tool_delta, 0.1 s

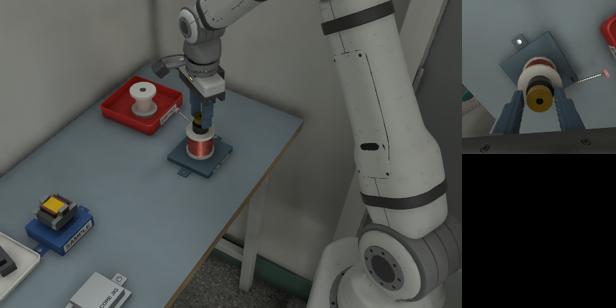R -26 703 832, 0 100 -1, -52 1 86, 37. Base. Camera 821, 4 70 72, 100 -5 0

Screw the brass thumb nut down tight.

R500500500500499442500 B500500500
